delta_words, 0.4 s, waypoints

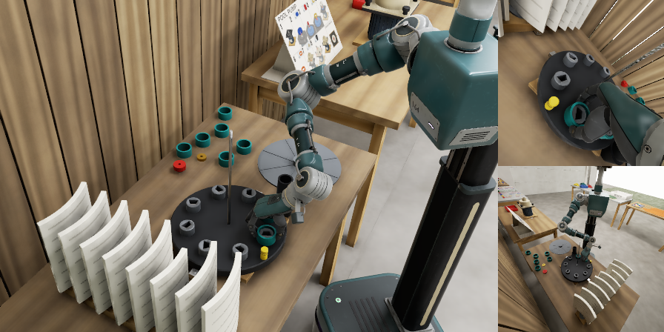R 91 1034 946, 1 100 1, -97 1 25, 45, tips 16 16 124, 24 75 125, 7 75 125, -10 43 56, -22 42 51. Base. Camera 1801, 3 64 76, 100 -4 0

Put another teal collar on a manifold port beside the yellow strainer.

R left 1 down 5 close 15t501517497i499491498m500491497r500500500l501500500 B500500500
